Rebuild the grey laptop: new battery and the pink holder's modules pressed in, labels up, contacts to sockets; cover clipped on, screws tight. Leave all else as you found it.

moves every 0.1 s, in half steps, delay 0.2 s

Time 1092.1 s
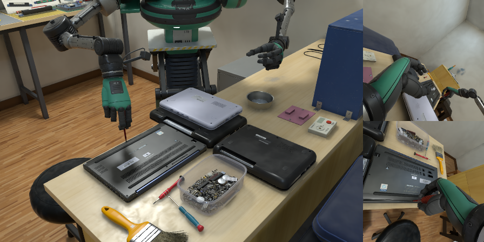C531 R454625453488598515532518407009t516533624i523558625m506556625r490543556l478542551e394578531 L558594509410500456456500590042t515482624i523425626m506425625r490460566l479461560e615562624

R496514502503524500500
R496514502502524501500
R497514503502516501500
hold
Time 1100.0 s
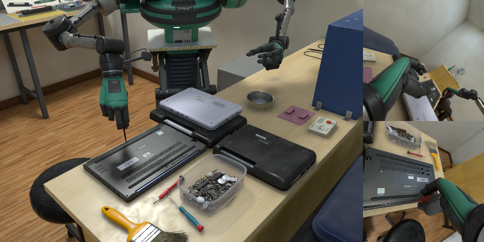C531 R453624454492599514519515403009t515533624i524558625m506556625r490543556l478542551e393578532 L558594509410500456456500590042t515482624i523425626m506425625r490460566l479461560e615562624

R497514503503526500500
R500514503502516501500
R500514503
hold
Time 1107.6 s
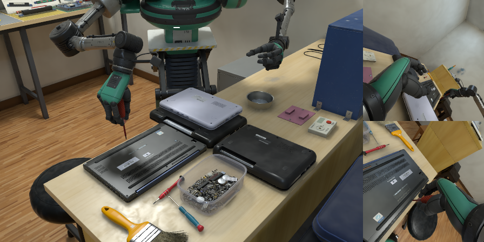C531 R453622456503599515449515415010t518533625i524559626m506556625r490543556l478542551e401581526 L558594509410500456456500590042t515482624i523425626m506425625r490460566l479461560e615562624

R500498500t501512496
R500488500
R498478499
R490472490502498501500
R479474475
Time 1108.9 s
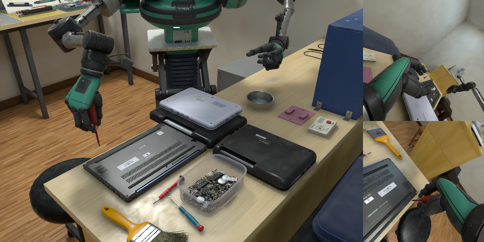C531 R435616436502598519452518414010t517533624i524559626m506556625r490543556l478542551e402576521 L558594508410500456456500590042t515482624i523425626m506425625r490460566l479461560e615562624

R485500483
hold
hold
hold
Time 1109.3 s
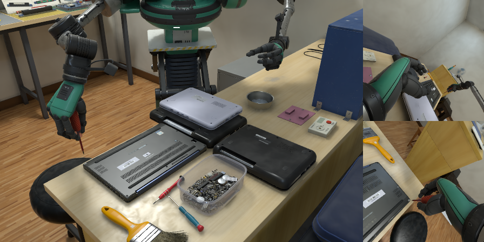C531 R428616429501598519453518413010t517533624i524559625m506556625r490543556l478542551e404574519 L558595508410500456456500590042t515482624i523425626m506425625r490460566l479461560e615562624

R499500502
B500500501
R496498502 B500500502
R493498505 B500500503
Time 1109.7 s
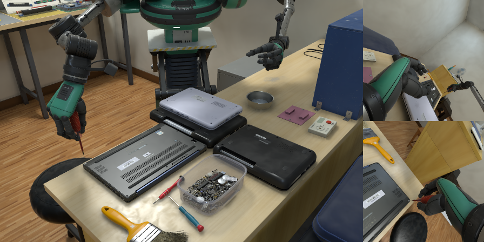C531 R428617429501598519453517413010t517533624i524559625m506556625r490543556l478542551e404574519 L558595508410500456456500590042t515482624i523425626m506425625r490460566l479461560e615562624

R491498505500502500500 B500499504
R489500507 B500499506
R487500507500502500500 B500499507
R485500509500504500500 B501499507
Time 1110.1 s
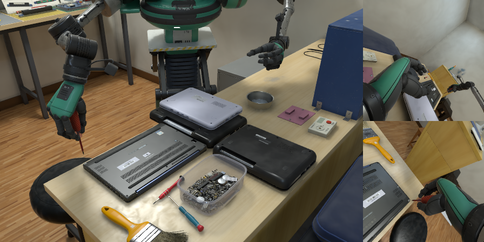C531 R428616429501598519454517413010t517533624i524559625m506556625r490543556l478542551e404574519 L559595509411500455455500589042t515482624i523425626m506425625r490460566l479461560e615562625

R484498507t500516495 B501499508
R480500509500504500500e484492507 B500499510
R478500511500504500500 B500499511
R477498515500504500500 B500498512
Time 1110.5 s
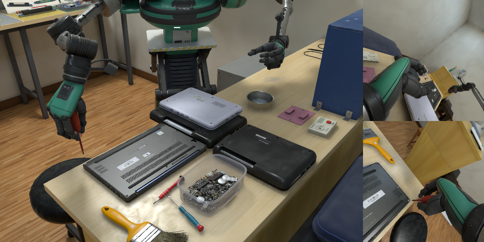C531 R428616429501598519454517413010t517533624i524559625m506556625r490543556l478542551e403574518 L560594510412500453453500588042t515482624i523425626m506425625r490460566l479461560e613562627

R476500514501504498500 B501498512
R474500513501506498500 B501498513
R470500515502506501500 B501499514
R471500517502506501500 B500498516
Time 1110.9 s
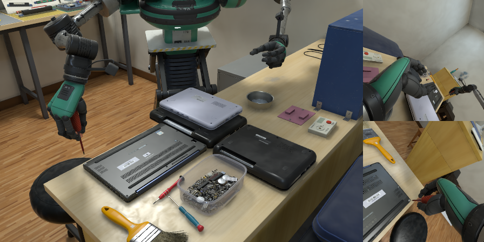C531 R428616429501598519454517413010t517533624i524559625m506556625r490543556l478542551e400573517 L562594512413500450450500587042t515482624i523425626m506425625r490460566l479461560e611562631

R469496519500506500500 B500498517
R466498519500506500500 B500498517
R464500520500506500500 B501498518
R462500518500508500500 B501497519
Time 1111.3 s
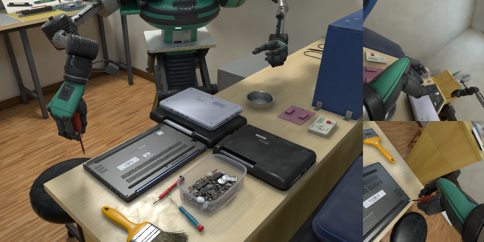C531 R429616429501598519454517413010t517533624i524559625m506556625r490543556l478542551e399572516 L565595515416500446446500584042t515482624i523425626m506425625r490460566l479461560e609562636

R462500518500508500500 B501497519
R461500520500508500500 B501498520
R460500524500508500500 B501498521
R460498524500508500500 B501497522
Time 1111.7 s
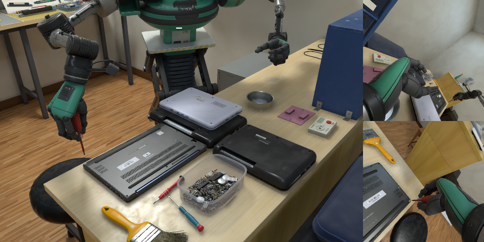C531 R429617428501598519454517413010t517533624i524559625m506556625r490543556l478542551e396571515 L568595518419500442442500581042t515482624i523425626m506425625r490460566l479461560e605562641

R456498523503508500500 B501497522
R454500522503508500500t499516495 B501497523
R454500525500510500500 B500497523
R456500526500510500500 B501497523
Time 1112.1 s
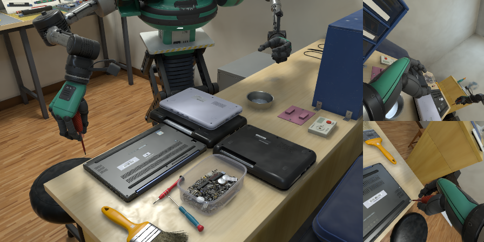C531 R429616428500598519454517413010t517533624i524559625m506556625r490543556l478542551e394568513 L572595522423500437437500577042t515482624i523425626m506425625r490460566l479461560e601562647

R453500526500510500500 B501497524
R453498524500508500500 B501497525
R451500525502508501500 B501497525
R450498527500510500500 B501497525
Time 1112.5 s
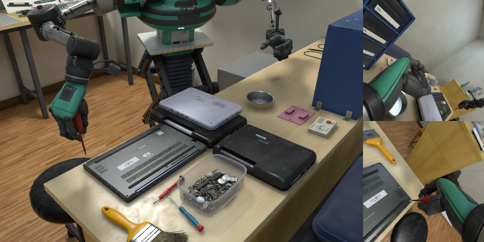C531 R430617428501598519454517413010t515533624i524559625m506556625r490543556l478542551e391563511 L575594527427500431431500573042t515482624i523425626m506425625r490460566l479461560e596562654

R450500527500510500500 B501497525
R449500528501510498500 B501497525
R452500528503510500500 B501496526
R450500527502510501500 B501496526
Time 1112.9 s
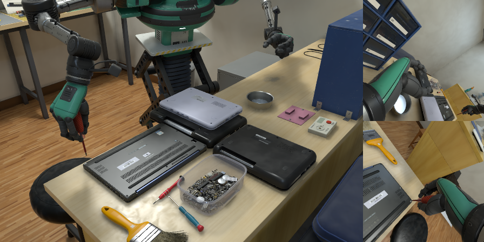C531 R430617428500598519455517412010t515533624i524559625m506556625r490543556l478542551e390553509 L579595532433500426426500567042t515482624i523425626m506425625r490460566l479461560e590562660

R450500527500510500500 B501497526
R449500528500510500500 B501497526
R450496527500510500500 B501497526
R450498527500510500500 B501497526
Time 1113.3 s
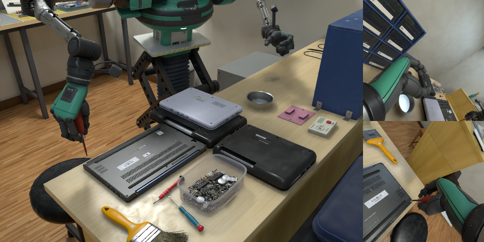C531 R431617428500598519455517412010t515533624i524559625m506556625r490543556l478542551e391542506 L581594538438500421421500562042t515482624i523425626m506425625r490460566l479461560e583562666

R449500525501510498500 B501497526
R450500527503510500500t502516495 B501496525
R450500527502510501500 B501497525
R451500525500510500500 B501497525
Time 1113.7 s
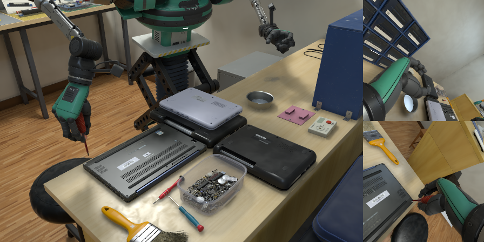C531 R432617428500598519456517412010t515533624i524559625m506556625r490543556l478542551e394530503 L584595544445500417417500555042t515482624i523425626m506425625r490460566l479461560e576562672

R453498526500510500500 B501497525
R451498525500510500500 B501497524
R453500524500510500500 B500497524
R454500522500510500500 B500497523
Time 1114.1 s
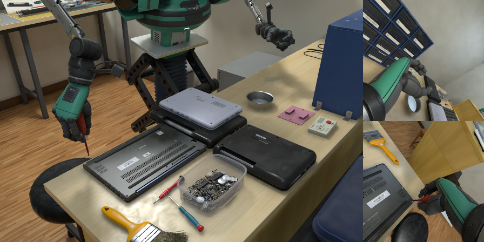C531 R432616427500598519456517412010t516533624i524559625m506556625r490543556l478542551e398522501 L586595550451500413413500549042t515482624i523425626m506425625r490460566l479461560e568562677

R456498523502508501500 B501497523
R456498523502508501500 B501497522
R457500522500508500500 B501497522
R458500520500508500500 B501497521
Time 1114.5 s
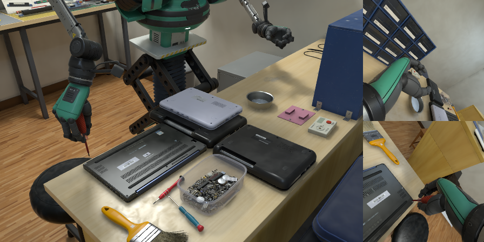C531 R432616427500598519456517412010t516533624i524559625m506556625r490543556l478542551e403517499 L587594556457500410410500543042t515482624i523425626m506425625r490460566l479461560e561562681

R460500521500508500500 B501497521
R461500520500508500500 B501498520
R464500520500508500500 B501498519
R465498518500508500500 B500498518
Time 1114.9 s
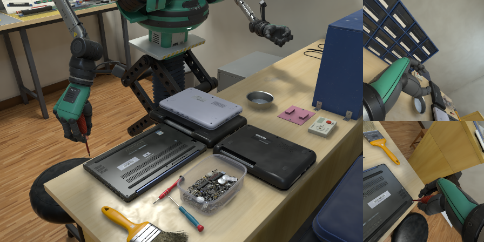C531 R432617427500598519456517412010t516533624i524559625m506556625r490543556l478542551e407512497 L589595561463500407407500537042t515482624i523425626m506425625r490460566l479461560e554562685

R466498516500506500500 B500498518
R465498518502506501500 B501498517
R469500516502506501500 B501497516
R472500513500506500500 B500498515
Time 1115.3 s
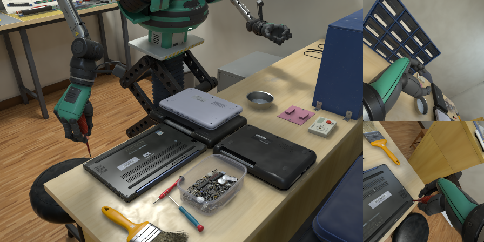C531 R433617427500598519456517412010t516533624i524559625m506556625r490543556l478542551e410509496 L589595566468500405405500532042t515482624i523425626m506425625r490460566l479461560e548562687

R472500513500506500500 B500498514
R475498516500504500500 B501498513
R476500514500504500500m499496498 B501498512
R480500509500504500500 B500499511
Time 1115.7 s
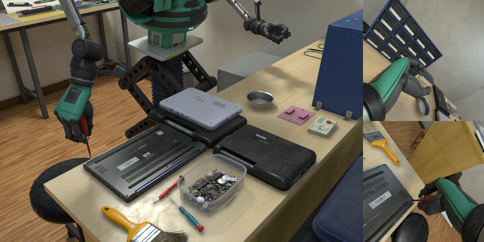C531 R433617427500598519456517412010t516533624i524559625m506556625r490543556l478542551e413507495 L590595569472500404404500528042t515482624i523425626m506425625r490460566l479461560e543562689

R481498508500504500500 B500499510
R482498509500504500500 B501499510
R482498509500504500500 B501499509
R487500507 B500499507
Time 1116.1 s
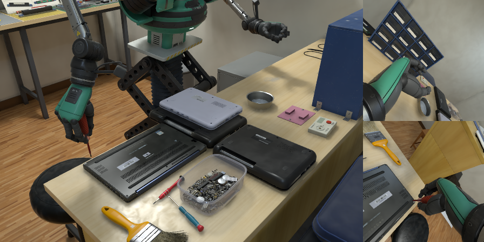C531 R434617427500598519457517411009t516533624i524559625m505556625r490543556l478542551e416505494 L590595572476500403403500524042t515482624i523425626m506425625r490460566l479461560e539562690

R489500504500502500500 B500499506
R491500505500502500500 B500500505
R492500504 B500500504
R495498503
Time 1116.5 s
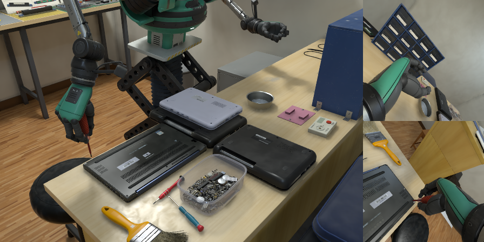C531 R434616426500598519457517411009t516533624i524559625m505556625r490543556l478542551e417505494 L590595574478500403403500522042t515482624i523425626m506425625r490460566l479461560e536562691

B500499501
hold
hold
hold
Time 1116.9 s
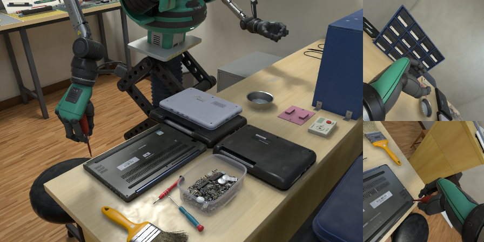C531 R434616427500598519457517411009t516533624i524559625m505556625r490543556l478542551e418504494 L590595575478500402402500522042t515482624i523425626m506425625r490460566l479461560e535562691

hold
R489504504500538500500
R478510508499578502500
R474514507500596503500
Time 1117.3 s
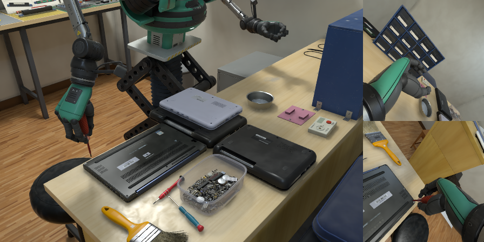C531 R434616426500598519457517411009t516533624i524559625m505556625r490543556l478542551e418504494 L590595575479500402402500521042t515482624i523425626m506425625r490460566l479461560e535562691

R477512507500590503500
R485508506502556501500
R495502503502522501500
hold
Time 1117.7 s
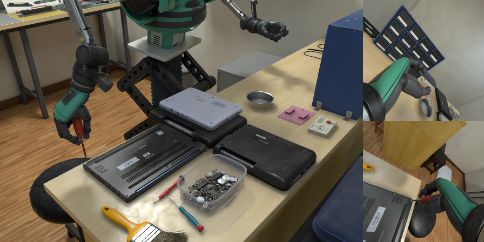C531 R429619428510598515414516451009t516533624i524559625m505556625r490543556l478542551e419508488 L590595575479500402402500521042t515482624i523425626m506425625r490460566l479461560e535562691

hold
R501500498500454500500
R501500498500412497500
R503498500500392497500
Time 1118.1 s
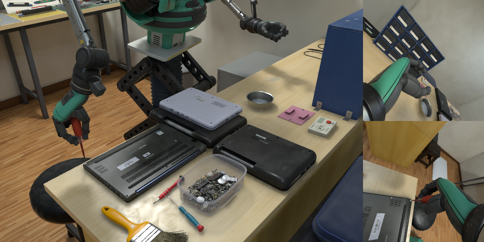C531 R429619428511598515410516460009t516533624i524559625m505556625r490543556l478542551e419509487 L590594575479500402402500521042t515482624i523425626m506425625r490460566l479461560e535562691

R504498501498390499500
R504498501500390500500
R503500500500398500500
R500498500498436499500
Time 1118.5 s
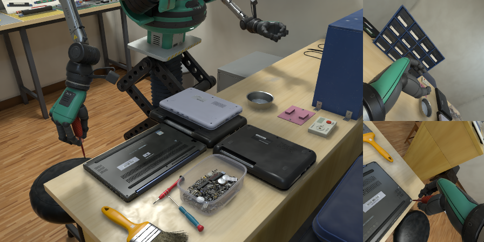C531 R429619428499598519457517411009t516533624i524559625m505556625r490543556l478542551e418504493 L590594575479500402402500521042t515482624i523425626m506425625r490460566l479461560e535562691

R500498500498474499500
R500498500
hold
hold
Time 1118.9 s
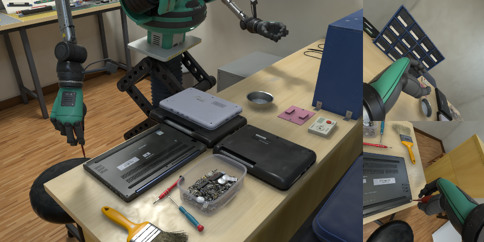C531 R429619428490598517503518402009t516533624i524559625m505556625r490543556l478542551e421500494 L590595575479500402402500521042t515482624i523425626m506425625r490460566l479461560e535562691

R500500503500484500500
R498498499497468500500e555474467
R500498497497460500500
R503500503500458500500e561484462
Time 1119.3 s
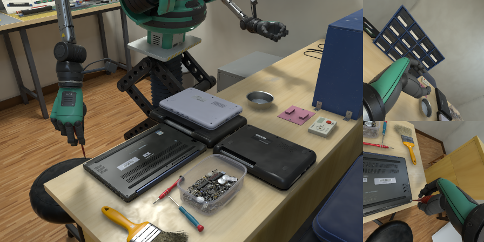C531 R429619428490598517508518402009t516533624i524559625m505556625r490543556l478542551e423500493 L590594575479500402402500521042t515482624i523425626m506425625r490460566l479461560e535562691

R503500503500456500500
R500500503500438500500
R499500504498412499500
R501500506498396499500
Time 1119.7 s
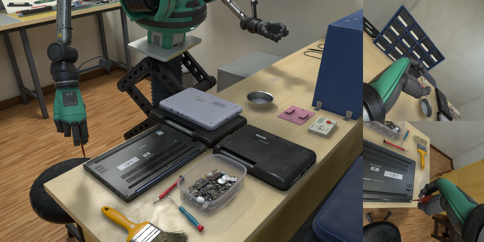C531 R429619428485598512537517409009t516533624i524559625m505556625r490543556l478542551e435496485 L590595574479500402402500521042t515482624i523425626m506425625r490460566l479461560e535562691

R502500504498396499500
R497500503500428500500
R499500502500470500500
R500498500500494500500
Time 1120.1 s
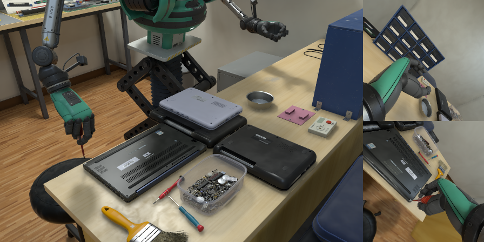C531 R429619428481598499587517454009t516533624i524559625m505556625r490543556l478542551e436500480 L590594575479500402402500521042t515482624i523425626m506425625r490460566l479461560e535562691

hold
R500498500500498500500
R502500501498466499500
R502500501497422500500
